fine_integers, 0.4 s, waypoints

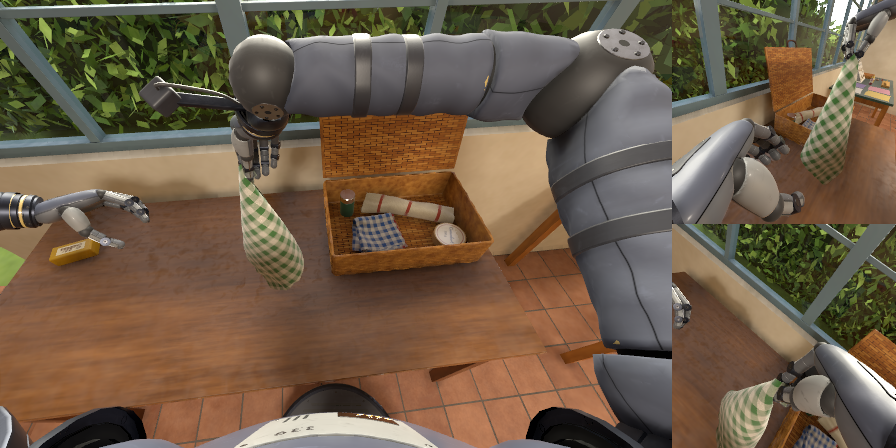R 478 154 462, -6 17 -98, 93 37 0, 0, tips 17 47 125, 23 57 127, 4 45 125, -12 47 122, -28 49 109. L 440 425 343, -23 -68 -70, -86 47 -18, 50, tips 15 -14 125, 21 -79 125, 4 -79 125, -13 -80 122, -28 -81 109. Base. Head 0 52. Camera 125 0 764, 62 0 -79, 0 -100 0
47793,15395,46209,-16815,-24730,-1520,0,1674,4717,12466,2266,5669,12704,378,4548,12458,-1233,4707,12171,-2779,4933,10921,43985,42473,34273,11765,-21648,7091,4997,1506,-1429,12459,2090,-7916,12547,365,-7934,12548,-1255,-7957,12182,-2757,-8138,10938,0,0,0,11,9070

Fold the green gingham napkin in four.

47879,15454,46241,-16817,-24730,-1519,0,1745,6843,11587,2040,3979,12116,476,4037,12292,-1233,4701,12171,-2770,4929,10922,44052,42462,34280,11606,-21759,6996,4964,1519,-1411,12395,2086,-7923,12544,371,-7924,12481,-1251,-7971,12181,-2754,-8157,10936,-2,0,-1,-29,9068
